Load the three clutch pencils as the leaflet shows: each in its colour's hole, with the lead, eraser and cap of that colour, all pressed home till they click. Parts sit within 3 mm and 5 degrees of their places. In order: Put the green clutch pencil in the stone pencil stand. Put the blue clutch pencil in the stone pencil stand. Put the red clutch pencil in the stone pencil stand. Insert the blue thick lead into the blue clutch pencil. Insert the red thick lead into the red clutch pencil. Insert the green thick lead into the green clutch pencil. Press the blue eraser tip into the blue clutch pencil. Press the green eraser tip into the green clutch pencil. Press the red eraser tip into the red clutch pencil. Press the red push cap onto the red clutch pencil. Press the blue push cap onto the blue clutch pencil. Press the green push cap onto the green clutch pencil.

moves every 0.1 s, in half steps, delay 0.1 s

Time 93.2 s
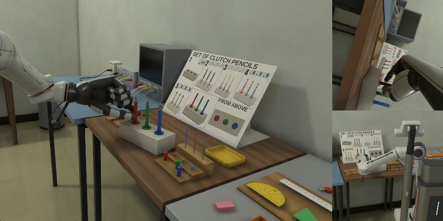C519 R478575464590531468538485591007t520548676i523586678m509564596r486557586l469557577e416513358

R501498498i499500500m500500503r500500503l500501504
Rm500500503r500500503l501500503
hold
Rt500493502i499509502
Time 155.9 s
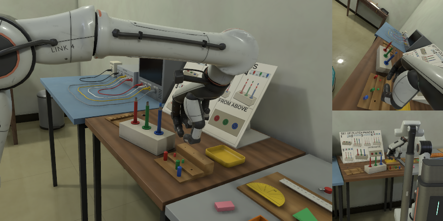C519 R519578418501600501462499592004t524548655i525585657m509561605r486557594l470555585e440514350

R502530494
R500522496
R499516497
hold
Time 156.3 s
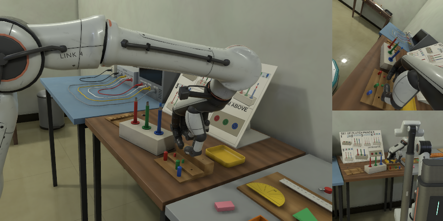C519 R520585417500600500459500591004t524548655i525585657m509561605r486557594l470555585e442515351

hold
hold
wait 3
R499512497
R499524497
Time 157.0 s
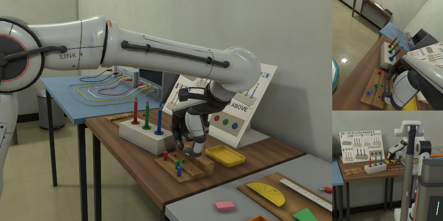C519 R520586417500600500459500591004t524548655i525585657m509561605r486557594l470555585e442515351

R499524497
R499518497
R498514499
R498512499
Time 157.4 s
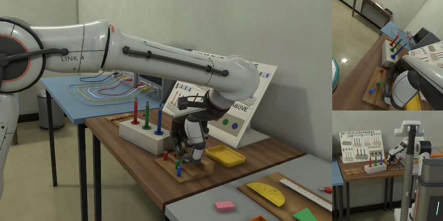C519 R520590417500600500459500591004t524548655i525585657m509561605r486557594l470555585e443515351

R498508499
hold
hold
hold
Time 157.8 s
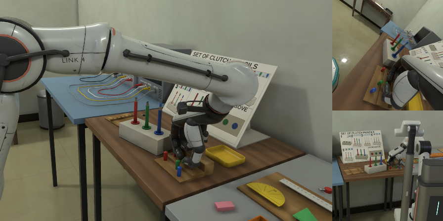C519 R520592417500600500459500591004t524548655i525585657m509561605r486557594l470555585e443515351

Rt500505500i500494500
hold
Rt500505499i500494499
Rt500504499i501494499
Rt500503500i501494500
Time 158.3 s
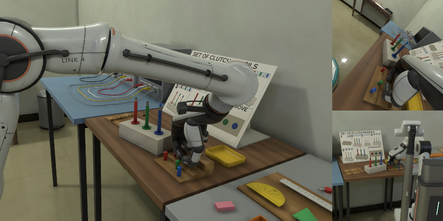C519 R520592417500600500459500591000t524554655i526579657m509561605r486557594l470555585e443515351

Rt500503500
Rt501500499i500499499
Rt501504497i501496496m500500497r500501497l500501497
Rt501507496i501493495m500500495r500500496l501501496
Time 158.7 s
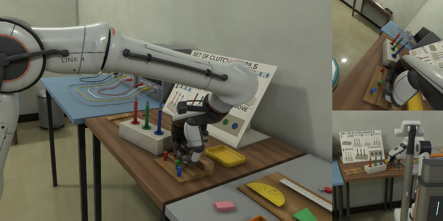C519 R520592417500600500459500591000t524555654i527576657m509562604r486557593l470556584e443515351

Rr500500496
Rt501508496i501492496m500500495r500500496l501501496
R499494497t501507497i501494497m500500496r500500496
R499488497t501504498i501496498m500500496r500500496l501501497
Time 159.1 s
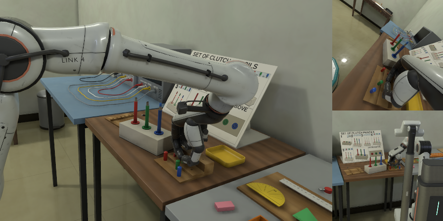C519 R520592417500600500459500591000t524555654i526576657m509562598r486557588l470557579e443515351

R500478500i501497498m500500496r500501496l500501497
R500464500m500500496r500501496l500501497
R497448503500502500500m500501497r499501497l500501497
R490432509500506500500m500502498r499502498
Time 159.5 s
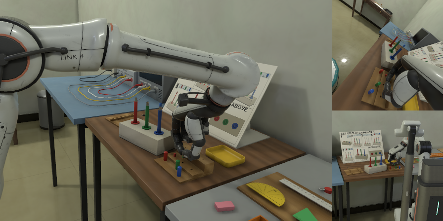C519 R520587417500600500459500591000t525555654i527576657m509562593r486558583l470558575e442515351

R485420515500510500500
R482406523500514500500
R477402529500518500500
R471406533500518500500i500496498m500500499r500501499
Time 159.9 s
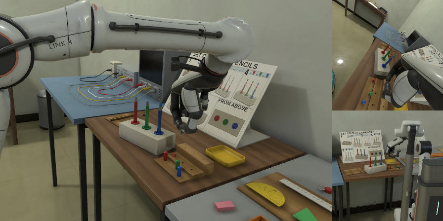C519 R517568421500600500467500595000t525555654i527576657m509564592r486560582l470559574e439514350

R463420543500518500500t500505498i500495498r500501498l500500499
R454442559500520500500t501506497i501494497m500500498
R444466572500520500500t501507497
R437486578501518498500t501508496i501493496r500501499l500501499
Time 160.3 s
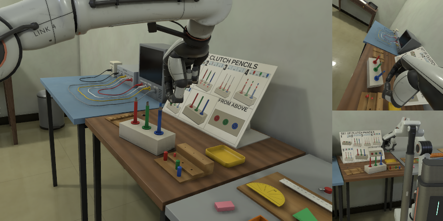C519 R508553432500600499482501598000t524555655i526576657m510564590r486560580l469559573e434513350

R437498578503516499500
R441500573503516499500t501509496i502492496
R454504557503514499500
R470508535
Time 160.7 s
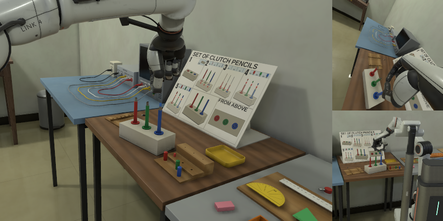C519 R496552449500600498494502600000t524555655i527576657m510564589r486561580l469560572e428512350

R484514517504504500500
R493520506
R497514501
hold
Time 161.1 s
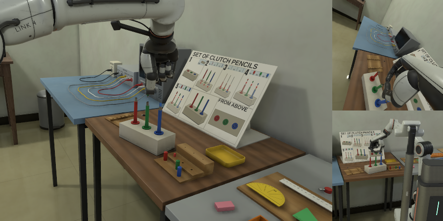C519 R492556453500600500497500600000t524555655i527576657m509564589r486561580l469560572e426512350

hold
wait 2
R499500497
hold
hold
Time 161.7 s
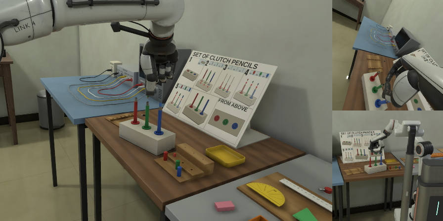C519 R492556453500600500497500600000t524555655i527576657m509564589r486561580l469560572e426512349

hold
R499506497
R499512497
R501512498
R501508498
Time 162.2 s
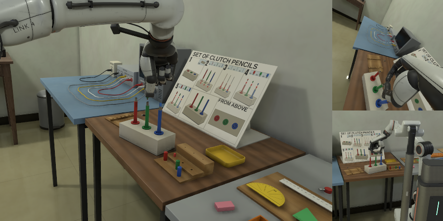C519 R492558453500600500497500600000t524555655i527576657m509564589r486561580l469560572e425512349

R501508498
R499506497
hold
R499500497
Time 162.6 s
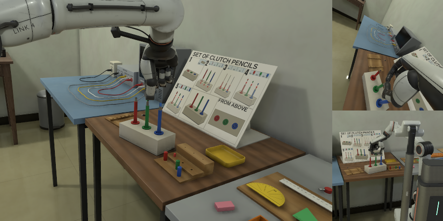C519 R492560453500600500497500600000t524555655i527576657m509564589r486561580l469560572e425512349

hold
hold
R499504497
R499510497
R499514497
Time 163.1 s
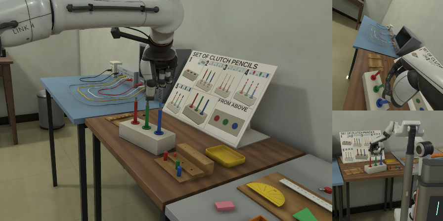C519 R492560453500600500497500600000t524555655i527576657m509564589r486561580l469560572e425512349

R499516497
hold
hold
R499506497
R499500497
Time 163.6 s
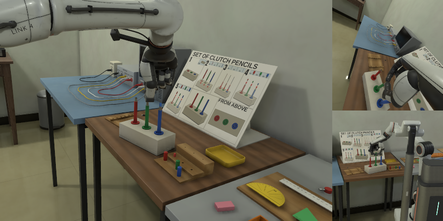C519 R492561453500600501497499600000t524555654i527576656m509564589r486561580l469560572e425512349

hold
hold
R499498497
hold
hold
hold
Rt503508496
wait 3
Ri501492496
Rt501504498i500496498
Rt500499500i500501500
hold
Rt500498500i500502500
Rt500497500i500503500
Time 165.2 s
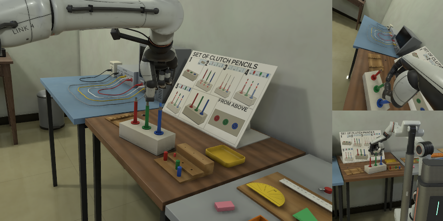C519 R492561453500600500497500600000t524555655i527577657m509564589r486561580l469560572e425512349

Rt500496500i500504500
Rt500495500i499506500m500499506r500500504l500499502
Rt501497500m500499508r500499506l501497507
Rm499500508r500497510l502495507
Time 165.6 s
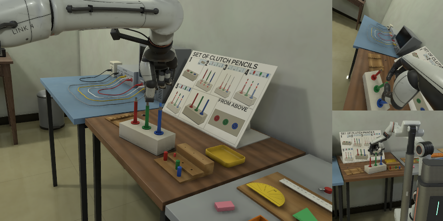C519 R492561453500600500497500600003t524549655i526584657m510562595r486560583l469558575e425512349

Ri499501500m499500508r500498505l501498506
R502486496m500499507r500500503l500501504
R504470495498502499500m500500503r500500503l500501504
R517470485494508500500m500500503
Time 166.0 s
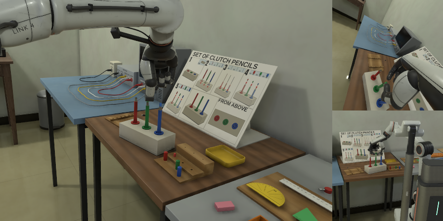C519 R493559453500600500497500600004t524549655i525585657m509562603r486559590l469556582e425512349

R536484472489518500500r500499502
R550496458484524502500r500499502l501499501
R557498452480528500500
R555504456480528502500
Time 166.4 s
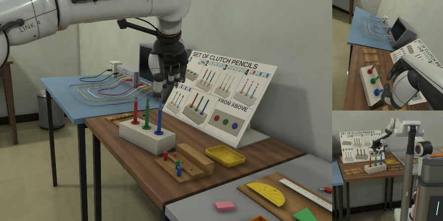C519 R501556446499600491511509599004t524549655i525585657m509562605r486557593l470555584e427512350

R552512459480528502500
R545526465479528504500
R535538473481528505500
R527554483481528505500
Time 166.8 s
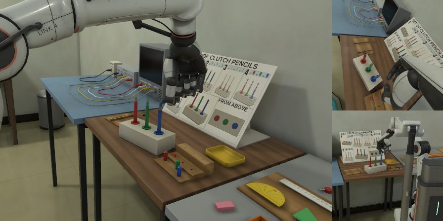C519 R512561436491597476534525590004t524549655i525585657m509562605r486557593l470555585e434514355

R518566488480528507500
R512568492482526507500
R509560495486522507500
R503546497490516502500
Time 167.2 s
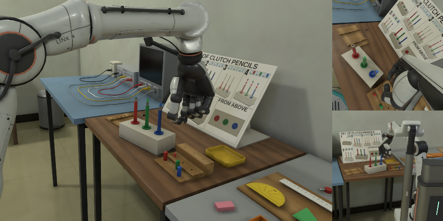C519 R514574434480593468548538579004t524549655i525585657m509562605r486557593l470555585e437515358

R502532496496508500500
R499520497498502499500
R501518498
R499512497
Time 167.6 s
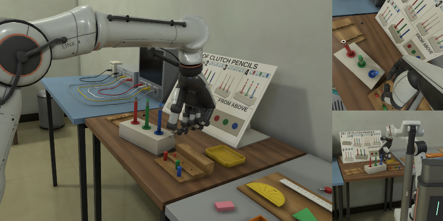C519 R515581434477591466552541575004t524549655i525585657m509562605r486557593l470555585e439516360

R499504497
hold
hold
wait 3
R495512496
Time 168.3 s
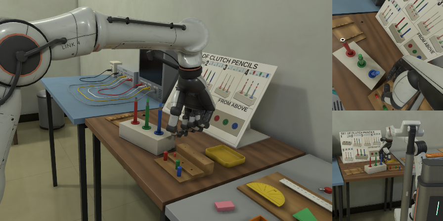C519 R515582434477591466552541575004t524549655i525585657m509562605r486557593l470555585e439516360

R494524493
R496528494
R497524497
R499522497
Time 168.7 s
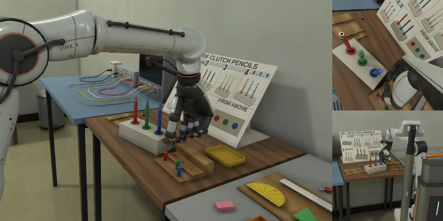C519 R514587433477591466552541575004t524549655i525585657m509562605r486557593l470555585e438515359

R499520497
R501512498
R498504499
hold
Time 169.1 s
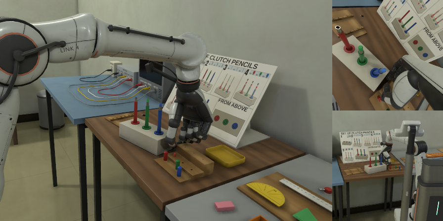C519 R514591434477591466552541575004t524549655i525585657m509562605r486557593l470555585e438515360

R499498497
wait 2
R502498496
R503498493
R504498491
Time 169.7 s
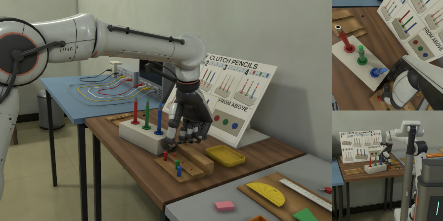C519 R514591433477591466552541575004t524549655i525585657m509562605r486557593l470555585e438515359

R504498491
R504498491
R505496489
R505496489
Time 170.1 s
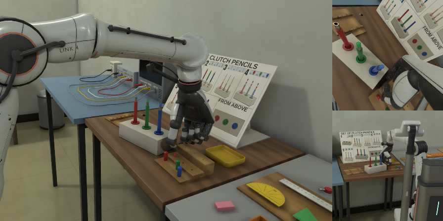C519 R515591431477591466552541575004t524549655i525585657m509562605r486557593l470555585e438515359

R505498489i500499499
R504498491
R504498491
R506498490i500499500
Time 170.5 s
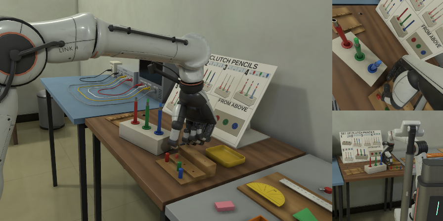C519 R516591430477591466552541575004t524549655i525585656m509562605r486557593l470555585e438515358

R506498490
R503498493
hold
hold
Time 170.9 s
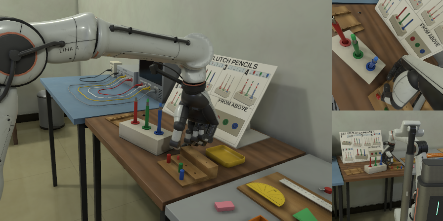C519 R518591428477591466552541575003t524549655i525585657m509562605r486557593l470555585e438515358

R497492501
R495482502
R496468500
R498460495502496501500
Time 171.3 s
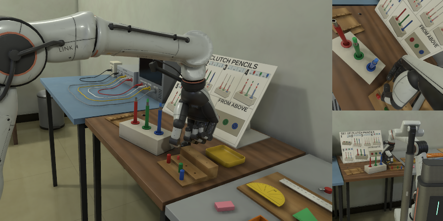C519 R517587429478591466552541575003t524549655i525585657m509562605r486557593l470555585e438515358

R499468493505486498500
R497484492509474495500
R495494491511468494500
R495494491513466495500
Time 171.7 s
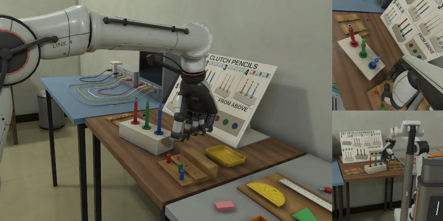C519 R517583428485593467542536583003t524549655i525585657m509562605r486557593l470555585e436514356

R496492490514464497500
R496494490513466499500
R498496488513466499500
R498494488513464499500
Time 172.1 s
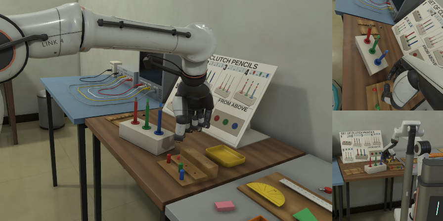C519 R517582426496597475515526596003t524549655i525585657m509562605r486557593l470555585e434513352

R498494488515466500500
R496496488514466502500
R499498487514466504500
R500498489514466504500
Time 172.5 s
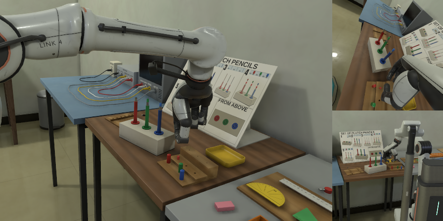C519 R517582425502599484492517598003t524549655i525585657m509562605r486557593l470555585e434513351

R500498489512466503500
R500498489511466505500
R500500489512466507500
R502500490512468507500
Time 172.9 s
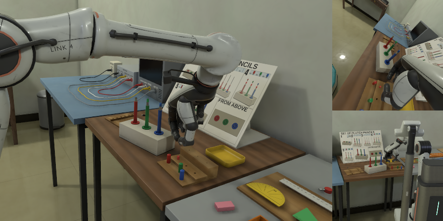C519 R517582423503600494466507594003t524549655i525585657m509562605r486557593l470555585e438514352

R501502492508474506500
R501506492505480504500
R499512493
R498516495
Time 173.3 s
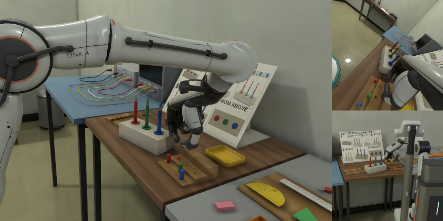C519 R517583422501600500450500586003t524549655i525585657m509562605r486557593l470555585e444516353

R497512497499500502500
R499504497
hold
hold
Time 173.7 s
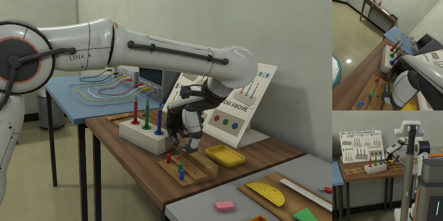C519 R517585422499600500449500586003t524549655i525585657m509562605r486557593l470555585e445516353

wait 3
R499510497
R497524497
R497526497
R499518497
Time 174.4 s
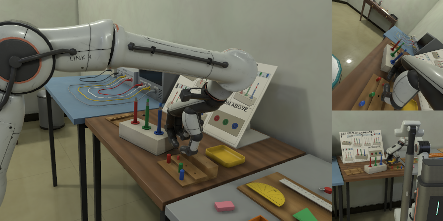C519 R517588421499600500449500586003t524549655i525585657m509562605r486557593l470555585e445516354

R499514497
R498514499
R498508499
hold
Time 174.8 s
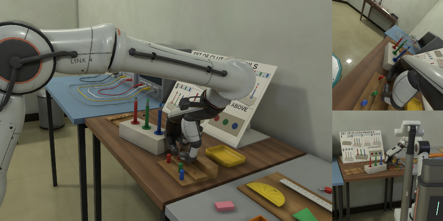C519 R517592421499600500449500586003t524549655i525585657m509562605r486557593l470555585e445516354

hold
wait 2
Rt500505500i501495500
hold
Rt500504500i500495500
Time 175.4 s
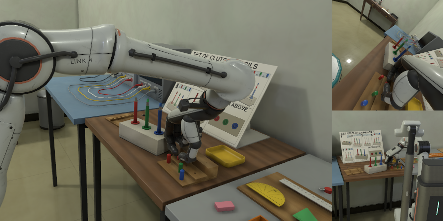C519 R517592421500600500449500586001t525550655i526583657m509562605r486557593l470555585e445516354

Rt500503500i500495500
Rt500503500i500495500
Rt500504500i501495500
Rt500499500i500499500
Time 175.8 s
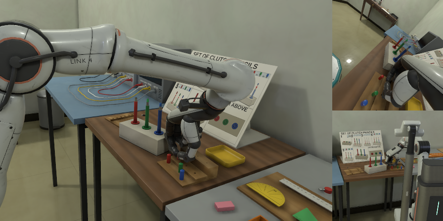C519 R517592421500600500449500586000t525555655i526577657m509562605r486557593l470555585e445516354

Rt500502498i500497497m500500499r500500499l500500499
Rt501505497i501494496m500500496r500500496l500500496
Rt501508496i502492496m500500495l501501496
Rm500500495r500500496l501501496
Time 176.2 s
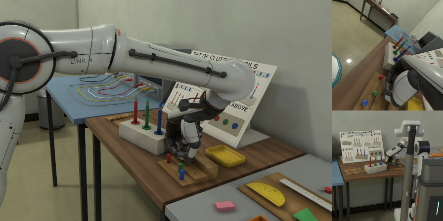C519 R517592421500600500449500586000t524555655i526576657m509562603r486557592l470555583e445516354

R499496497t501506497i501495497m500500495r499500496l501501496
R499490497t501504498i500497498m500500496r499500496
R498478499m500500496r500501496l500501497
R498466499m500500496r500501496l500501497
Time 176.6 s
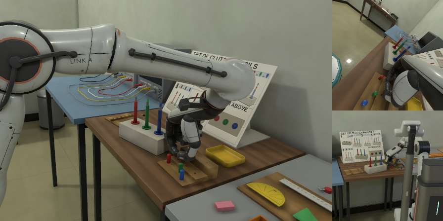C519 R517591421499600500449500586000t524555655i527576657m509562596r486557586l470557577e445516353

R497452503500502500500m500501496r500501497
R492440508500504500500r499502498l500501498
R485426515500508500500
R477414523500512500500
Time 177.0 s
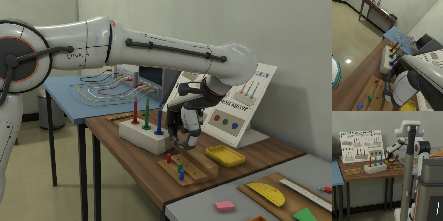C519 R516582422500600500451500587000t525555655i527576657m509563592r486559582l469558575e443516353

R473408528500514500500
R472410531500516500500t501505498i501496498m500501499r500501499
R463418541500518500500t501506497i501495497m500501498l500501499
R453436550500518500500i501494497r500501498
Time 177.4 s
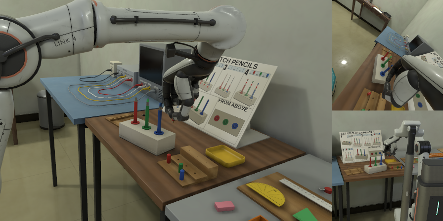C519 R510560430500600500462500592000t525555655i527576657m509564591r486560581l469559574e438514353

R443454563500516500500t501507496
R438474570501516498500t501508496i501493496m500500499r500501499l501500499
R436492571501516498500i501492496
R432498574503516499500
